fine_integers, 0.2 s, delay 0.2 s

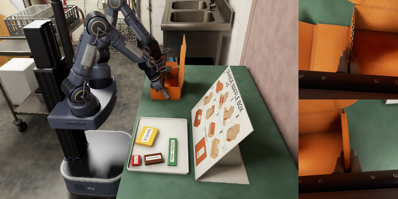R 503 -53 29, 48 2 -88, 3 -100 0, 9. L 494 187 18, 44 1 -90, 4 -100 1, 2. Base. Camera 547 -1112 744, -11 81 -57, 99 11 -4
50265,-5254,2890,-30355,-450,-7707,900,49417,18716,1779,-30563,-695,-7038,235,0,0,0

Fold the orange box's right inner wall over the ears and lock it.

50229,-5475,845,-30398,-373,-7665,799,49382,19017,614,-30487,-855,-7034,0,5,0,5
